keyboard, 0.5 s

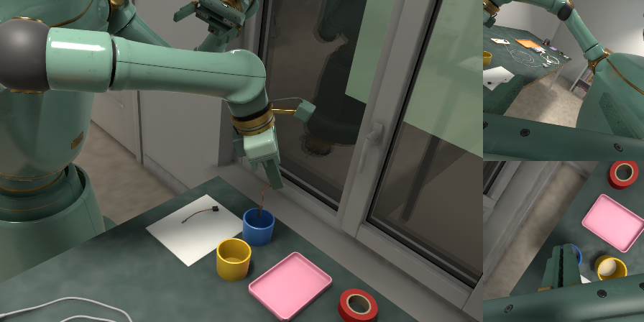R 100 482 632, 38 92 1, 1 1 -100, 3. L -69 360 1030, -47 7 -88, -86 -26 44, 110. Camera 627, 5 58 82, 100 -8 0

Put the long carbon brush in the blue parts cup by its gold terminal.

R> f53 z2
